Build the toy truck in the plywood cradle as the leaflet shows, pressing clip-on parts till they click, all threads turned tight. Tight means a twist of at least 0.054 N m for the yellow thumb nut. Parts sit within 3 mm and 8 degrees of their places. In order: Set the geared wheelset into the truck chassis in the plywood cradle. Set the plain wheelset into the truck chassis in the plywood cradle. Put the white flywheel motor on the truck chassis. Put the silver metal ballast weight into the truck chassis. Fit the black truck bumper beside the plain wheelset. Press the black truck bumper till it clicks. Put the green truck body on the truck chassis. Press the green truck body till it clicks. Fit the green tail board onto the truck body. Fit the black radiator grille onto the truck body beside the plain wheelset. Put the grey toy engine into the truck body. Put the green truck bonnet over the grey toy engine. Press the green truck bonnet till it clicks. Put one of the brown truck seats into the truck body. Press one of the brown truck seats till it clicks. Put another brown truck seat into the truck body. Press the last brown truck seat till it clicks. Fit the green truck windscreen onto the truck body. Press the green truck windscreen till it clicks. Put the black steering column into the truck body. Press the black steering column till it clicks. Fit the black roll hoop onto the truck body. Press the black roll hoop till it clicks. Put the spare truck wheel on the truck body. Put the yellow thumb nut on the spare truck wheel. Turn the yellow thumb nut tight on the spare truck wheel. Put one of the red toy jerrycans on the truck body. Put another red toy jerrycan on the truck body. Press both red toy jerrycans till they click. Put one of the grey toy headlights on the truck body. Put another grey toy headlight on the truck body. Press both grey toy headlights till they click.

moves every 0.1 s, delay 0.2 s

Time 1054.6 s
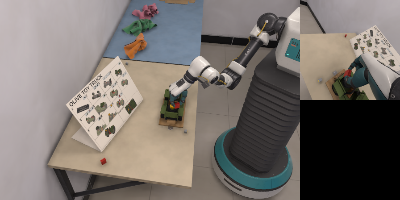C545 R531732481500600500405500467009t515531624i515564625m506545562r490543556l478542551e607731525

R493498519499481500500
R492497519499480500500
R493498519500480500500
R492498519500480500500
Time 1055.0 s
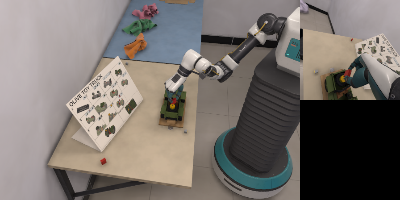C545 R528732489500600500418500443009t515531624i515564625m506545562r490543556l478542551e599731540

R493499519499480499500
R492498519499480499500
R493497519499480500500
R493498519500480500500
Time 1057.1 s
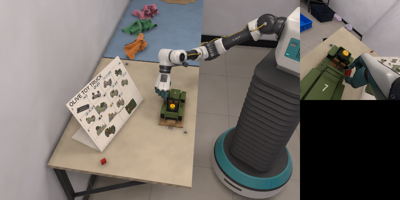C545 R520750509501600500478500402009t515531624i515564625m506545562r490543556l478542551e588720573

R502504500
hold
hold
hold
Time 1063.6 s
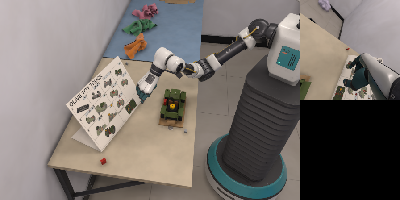C545 R491723480478596515446501416023t515521625i515573625m506543574r490540566l479539560e571720530

B550498501
R502498500 B550498501
B550498501
B548497500
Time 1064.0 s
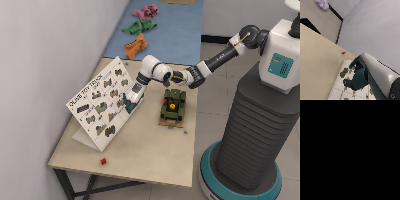C545 R476724465478596515446501416023t515521625i515573625m506543574r490540566l479539560e556720515

B545497500
B541498501
B537498501
B533498500
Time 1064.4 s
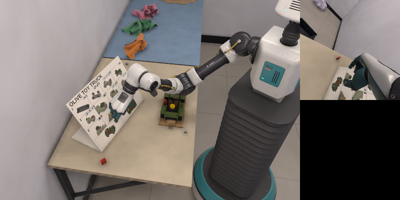C545 R461724450478596515446501416023t515521625i515573625m506543574r490540566l479539560e539720499

B528498500
B522499500
B516499500
B510500500
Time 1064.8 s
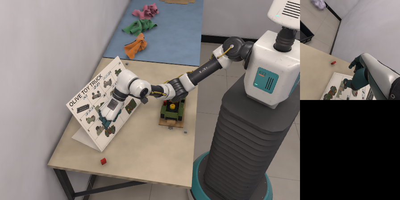C545 R452724441478596515446501416023t515521625i515573625m506543574r490540566l479539560e530720490

hold
hold
hold
hold
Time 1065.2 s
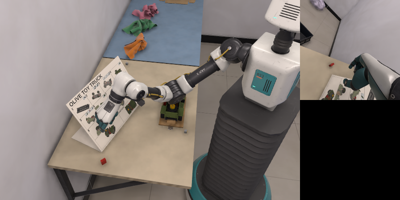C545 R451723439478596515446501416023t515521625i515573625m506543574r490540566l479539560e529720488

hold
hold
hold
hold
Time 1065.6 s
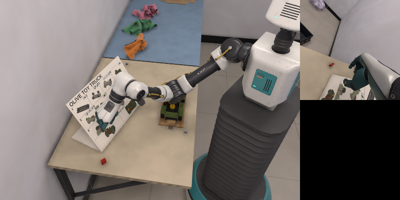C545 R451724439478596515446501416023t515521625i515573625m506543574r490540566l479539560e529720488

hold
R501499500
R500506496501503502500
R498516491502506504500
R495527485504509506500
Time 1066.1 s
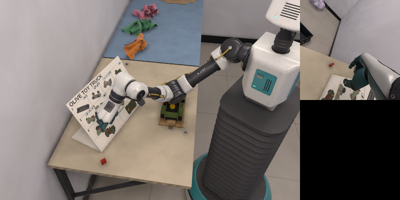C545 R450724439478596515446501416023t515521625i515573625m506543574r490540566l479539560e529720488

R493534482505511508500
R492539480506513509500
R492541480507514509500
R492540480507514508500
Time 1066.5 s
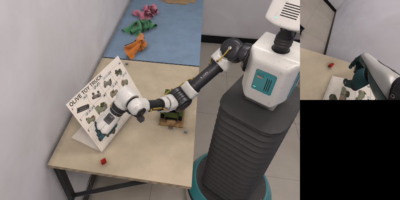C545 R447738433472592526433501425023t515521625i515573625m506543574r490540566l479539560e537725476

R492537480507512508500
R494530484506510507500
R496521488505507505500
R498510494
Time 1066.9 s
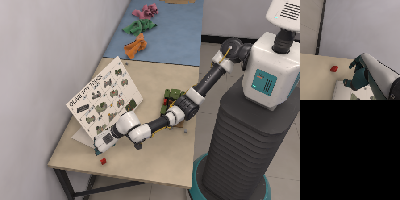C545 R443752426469587538423501437023t515521625i515573625m506543574r490540566l479539560e541725467

R500502498501501502500
hold
hold
hold
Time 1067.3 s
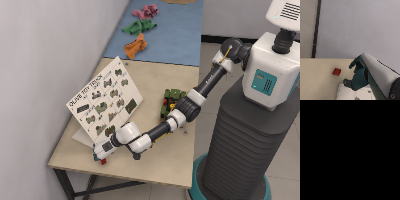C545 R442756424468585543420500441023t515521625i515573625m506543574r490540566l479539560e542723462

R502507500499498500500
R502515500499496500500
R502519501
R501517500500498500500
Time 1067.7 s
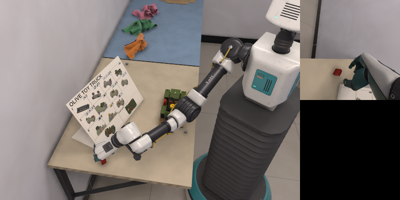C545 R442760424467585541421500438023t515521625i515573625m506543574r490540566l479539560e543724463

R502515500
R502513500
R502507500
R501502500
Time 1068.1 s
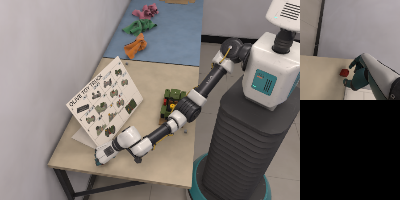C545 R442766424467585541422500437023t515521625i515573625m506543574r490540566l479539560e543725463

hold
Rt500506500i500495500
hold
Rt500506500i500495500
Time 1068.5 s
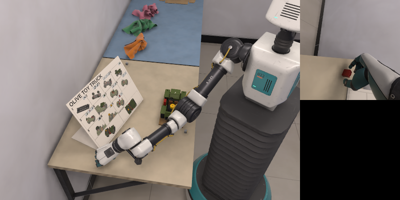C545 R442768424467585541422500437022t515521625i515573625m506543574r490540566l479539560e543725463

Rt500505500i500495500
Rt500505500i500495500
Rt500505500i500495500
Rt500501499i500498499
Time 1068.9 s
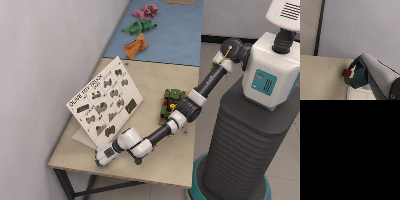C545 R442768424467585541422500437011t515529625i515566626m507543574r490540566l479539560e543725463

Rt500506498i501493498m500500499r500500499l500500499
Rt501512496i502488496m500500497r500500497l500500497
Rt501515496i502486496l501500497
R502496500m500500497r500500497
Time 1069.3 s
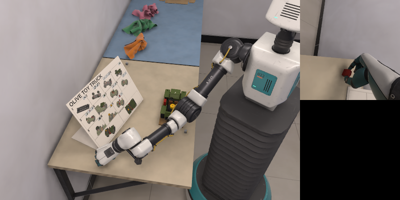C545 R442768424467585541422500437010t515530624i515565625m507544574r490540565l479539559e543725463

R502487500m500500497r500500497l501501497
R502476500m500500497
R501470501m500500497r500500497l500500498
R501471501m500500497r500501497l500500498
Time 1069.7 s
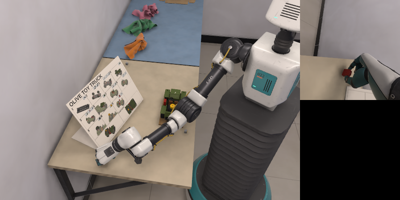C545 R442764424467585541422500437008t515531624i516564625m507544569r490540561l479540555e543725463

R501482500
R501491500m500500497r500501498l500501498
hold
hold
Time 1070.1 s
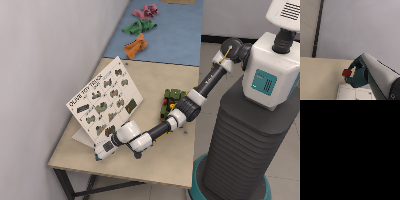C545 R442756424467585541422500437009t515531624i515564625m507544566r490541558l479540553e542724463

Rm500501498r499501499l500501499 B497501498
B488503493
B476506486
Rr500501499 B463509478
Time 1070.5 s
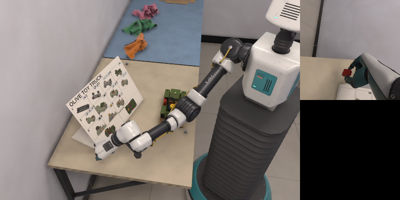C545 R442757425467585541422500437009t515531624i515564625m507544563r490542557l478541551e543724463

B452511471
B443514466
B438515463
B437516463
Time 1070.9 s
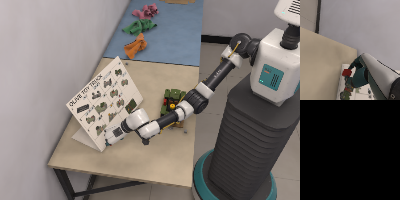C545 R456756452471585544417500444009t515531624i515564625m507545563r490542556l478541551e560725483

B438516463
B443515465
B448513468
B456511473
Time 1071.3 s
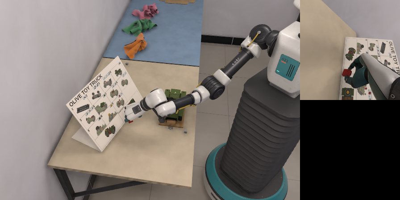C545 R476756482474585546412500452009t515531624i515564625m507545563r490542556l478541551e578724499

B468508481
B482504489
B493501496
hold
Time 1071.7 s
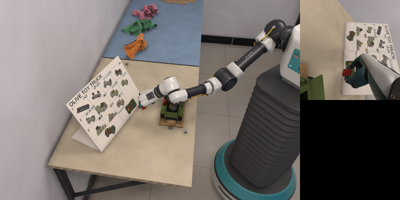C545 R492755503477585548409499458009t515531624i515564625m507545563r490542556l478541551e597724515

hold
hold
hold
R503484501
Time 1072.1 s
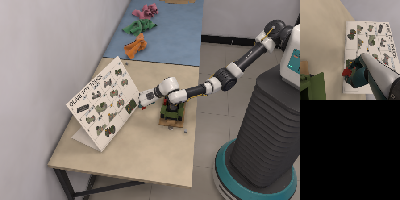C545 R490757502478585548409500459009t515531624i515564625m507545563r490542556l478541551e598724515

R502473500
R501458500
R504451500500499500500
R514450500500494500500
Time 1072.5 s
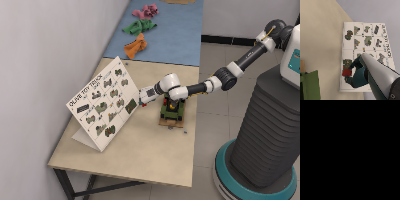C545 R491750503478585548409500459009t515531624i515564625m507545563r490542556l478541551e597723515

R526459500499488499500
R536476501499484498500
R540489502499481498500
R543498501500480498500
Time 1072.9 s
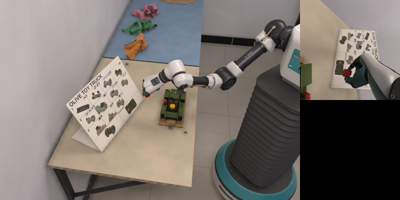C545 R499732502472586543416499446009t515531624i515564625m507545563r490542556l478541551e598726518

R542499501500480498500
R542499501499480498500
R542500501499480497500t503513496r500501500
R541500501499481497500
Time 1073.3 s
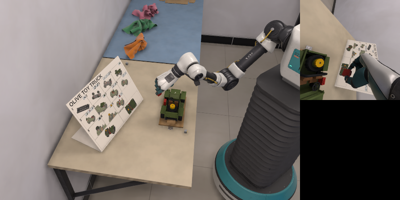C545 R513731502464586535431500427009t515531624i515564625m507545563r490542556l478541551e604733525

R541499501499481497500
R541499501499480498500
R541500501500480498500t500513496
R540506501500481497500
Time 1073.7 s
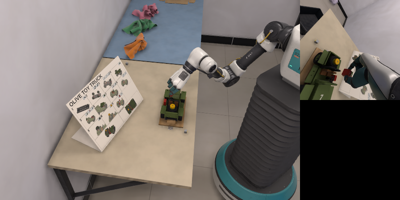C545 R531731502457587522456501410009t517531624i515564625m507545563r490543556l478541551e612739543

R535512501500484497500
R522520500500490498500
R509523499
R502516499499499499500
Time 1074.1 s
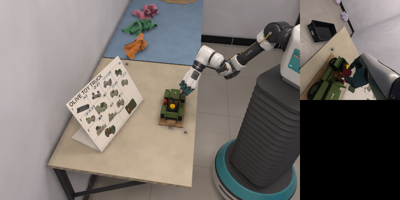C545 R543735502455588513476502403009t516531624i515565625m507545563r490543556l478541551e616739555

R501506499
hold
hold
hold
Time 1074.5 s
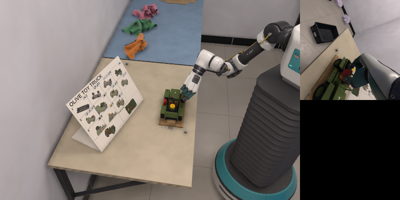C545 R544741501456589512478502403009t516531624i515565625m507545563r490543556l478541551e620741559

R497499504502500500500
R494501508503500499500
R495507507
R499513503
R501515500
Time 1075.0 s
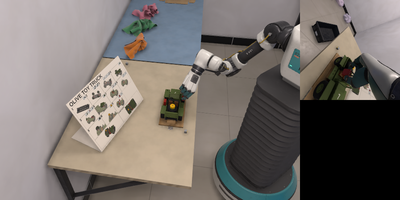C545 R543741504456589514478504403009t516531624i515565625m507545563r490543556l478541551e619740561

R502514499
R502508499
hold
hold
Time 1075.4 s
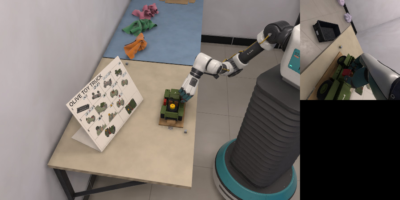C545 R543748504457589514478504403009t516531624i515565625m507545563r490543556l478541551e622741562

R501500499
R501501499500499500500
R501504500
R501506500
R501508500
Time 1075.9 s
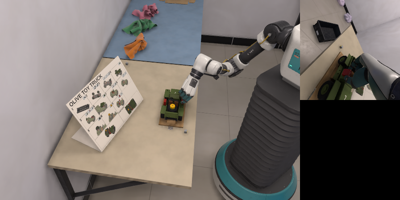C545 R543748504456589514478504403009t516531624i515565625m507545563r490543556l478541551e623741562

R501507499
R501504499t499513496
R501501499
hold
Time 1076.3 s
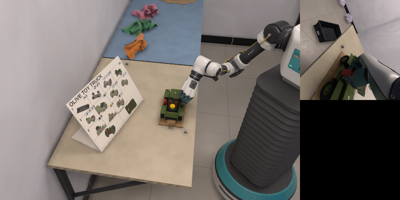C545 R543752504457589514479504402009t516531624i515565625m507545563r490543556l478541551e624742562

hold
hold
R501498500499501501500
R502498500498501501500
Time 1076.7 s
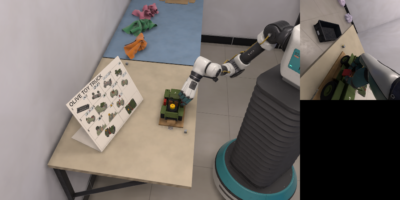C545 R543753504456589514479504402009t514531624i515565625m507545563r490543556l478541551e624742562

R502499500498502500500t502513496
R502499499498502500500
R501501499
R501503499499500500500
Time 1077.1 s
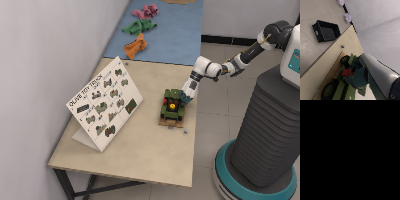C545 R543753504456589512477502403009t514531624i515565625m507545563r490543556l478541551e625742563

R501504500
R501504500
hold
hold
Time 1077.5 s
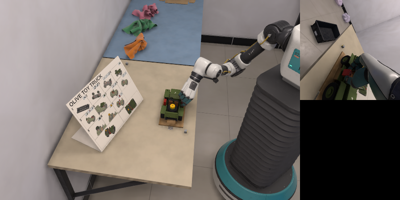C545 R543754504456589511476501403009t515531624i515565625m507545563r490543556l478541551e626742564

hold
Rt502510497i502489497
Rt501503499i501496499
Rt500499500i500501500
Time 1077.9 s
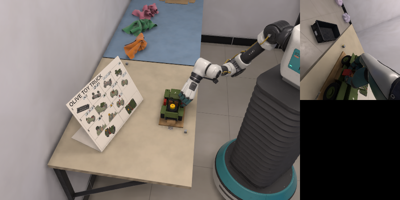C545 R543755504456589511476501403009t515531624i515565625m507545563r490543556l478541551e627742564

Rt500497500i500503500
Rt500495500i500505500
Rt500493500i500506500m500499505r500498503l500500503
Ri500503500m500498507r500499503l500499503
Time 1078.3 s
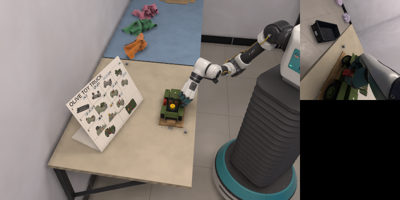C545 R543755504457589511476501403012t515529624i515567625m507545563r490543556l478541551e627742564

Rm500498507r500498506l501498506
Rt500496501m499500506r500499504l500499503
Rt500495501l500500503
Rm500501503r500500502l500500502
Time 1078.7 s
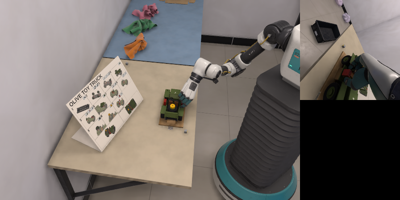C545 R543755504457589511476501403017t515525624i515572625m507542570r490541561l479540556e627742564

Rt500494501r500500502
Rr500500502
Rt500494501r500500502l501500501
R501494500t500494500
R501486500t500493500
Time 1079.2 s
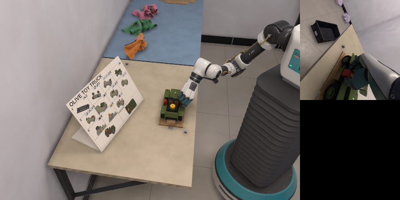C545 R543755504456589511476501403018t515524624i516572625m507543574r490541564l478540558e627742564

R501476500l500499501
R502470500t500497500
R502470499t500503500
R501474499t500504500
